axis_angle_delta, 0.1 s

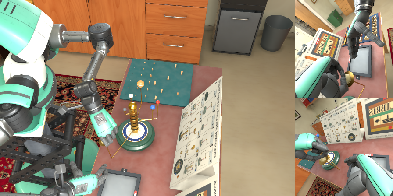R 295 -336 924, -8 88 -48, 96 -5 -27, 96, tips 15 -12 123, 21 106 124, 4 106 125, -13 107 122, -28 104 102. L 358 -247 951, 8 8 -99, -43 90 4, 0, tips 17 -40 104, 20 -51 106, 6 -43 73, -10 -40 65, -21 -39 59. Base. Camera 493 -870 1869, 3 67 -74, 100 -7 -2

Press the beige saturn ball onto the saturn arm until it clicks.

right position: 0.1 -0.1 0.0; rotation: 0.57 0.82 0.02 0.1; thumb: 0.0 0.0 0.0; index: 0.0 0.0 0.0; ring: 0.0 0.0 0.0
left position: 0.2 0.1 -1.1; rotation: 1.00 0.09 -0.03 0.6; gripper: 0.0; thumb: 0.0 -0.1 0.2; index: 0.0 0.0 0.3; middle: 0.0 0.0 0.1; ring: 0.0 0.0 0.1; little: 0.0 0.0 0.1
base: 0.0 0.0 0.0
